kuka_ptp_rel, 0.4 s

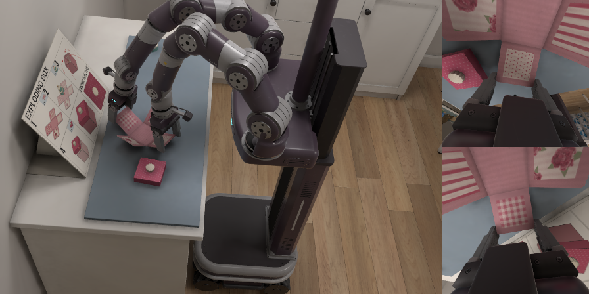R joints -19 50 13 84 -16 27 -115, 528 -58 57, 15 -8 -99, 53 85 1, 77. L joints -26 34 25 103 -2 28 -5, 350 53 55, -16 9 -98, -53 -85 1, 77. Torso joints 738. Base. Camera 265 1143 1315, -6 -65 -76, -100 -2 9

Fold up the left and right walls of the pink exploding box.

R: PTP_REL {A1 1.29, A2 -0.60, A3 -2.61, A4 -0.55, A5 15.68, A6 9.42, A7 -14.71}
R: GRIP(74.6)
L: PTP_REL {A1 0.24, A2 -5.61, A3 1.01, A4 3.50, A5 2.44, A6 -8.64, A7 -2.69}
L: GRIP(74.6)
